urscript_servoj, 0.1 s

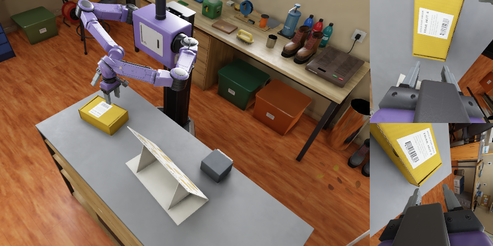R joints 111 24 65 119 -101 -91 46, 512 -37 970, 71 -4 -70, 70 -5 71, 56. L joints 92 38 100 89 -47 -124 16, 549 160 1025, 3 0 -100, -98 -18 -3, 56. Torso joints 741. Base. Camera 1111 1123 2065, -51 -42 -75, -68 73 6
servoj([1.9289, 0.4131, 1.1377, 2.0826, -1.7584, -1.5887, 0.8044]) # right
rq_move(102) # right
servoj([1.6004, 0.6570, 1.7449, 1.5619, -0.8192, -2.1707, 0.2757]) # left
rq_move(103) # left
set_torso([0.741])
set_base([0.000, 0.000, 0.0000])

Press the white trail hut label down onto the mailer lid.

servoj([1.9244, 0.4166, 1.1478, 2.0809, -1.7522, -1.6010, 0.8010]) # right
servoj([1.6132, 0.6556, 1.7356, 1.5580, -0.8105, -2.1714, 0.2758]) # left
set_torso([0.738])
set_base([0.000, 0.000, 0.0005])
